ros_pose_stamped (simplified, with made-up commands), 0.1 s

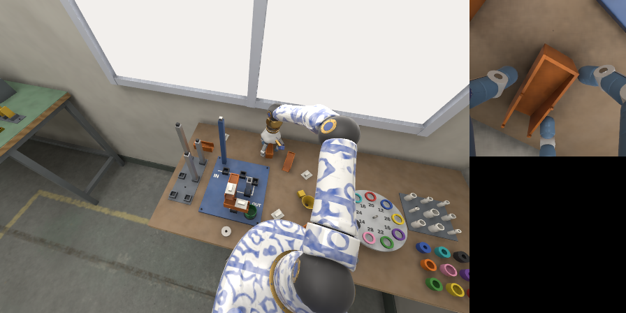R 623 139 32, 1 0 -100, -14 99 -1, 70, tips 0 -43 146, 37 21 147, -37 21 146. Base. Camera 10 168 815, 55 13 -82, 24 -97 0
pose: {position: {x: 0.6232, y: 0.1391, z: 0.0316}, orientation: {x: -0.072, y: 0.997, z: -0.003, w: 0.003}}
gripper: {position: 0.0698}
thumb: {thumb_x: 0.0000, thumb_y: -0.0429, thumb_z: 0.1464}
index: {index_x: 0.0371, index_y: 0.0212, index_z: 0.1465}
middle: {middle_x: -0.0375, middle_y: 0.0213, middle_z: 0.1465}
base: {forward: 0.0000, left: 0.0000, turn_left: 0.000}

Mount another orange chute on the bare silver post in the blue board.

pose: {position: {x: 0.6233, y: 0.1392, z: 0.0313}, orientation: {x: -0.071, y: 0.997, z: -0.003, w: 0.003}}
gripper: {position: 0.0525}
thumb: {thumb_x: 0.0000, thumb_y: -0.0327, thumb_z: 0.1464}
index: {index_x: 0.0285, index_y: 0.0161, index_z: 0.1465}
middle: {middle_x: -0.0289, middle_y: 0.0162, middle_z: 0.1465}
base: {forward: 0.0001, left: 0.0000, turn_left: 0.000}
